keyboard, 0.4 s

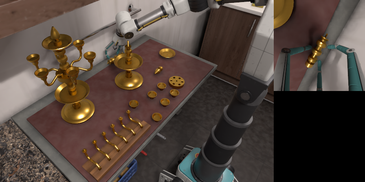R -130 755 1061, -23 94 24, -66 -34 68, 68, tips 0 -40 199, 36 20 199, -35 21 199. Base. Camera 791, 0 70 71, 100 -1 0

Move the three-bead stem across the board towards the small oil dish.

> x21 thumb 0 12 0 index -10 -5 0 middle 10 -6 0
